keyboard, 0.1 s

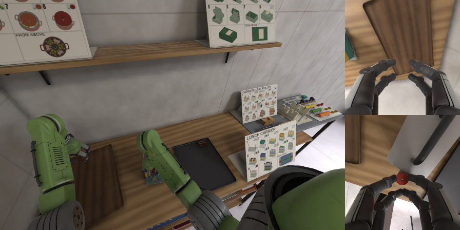R -96 659 326, 0 100 0, 74 0 67, 19, tips 18 -18 146, 18 17 146, -18 4 146, -18 -5 145. L -455 565 349, -8 99 15, -98 -6 -17, 27, tips 18 21 147, 18 -21 147, -18 -22 147, -18 22 147. Base. Camera 1675, 0 65 76, 100 0 0

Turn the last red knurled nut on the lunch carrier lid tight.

R> s1 e1 x15
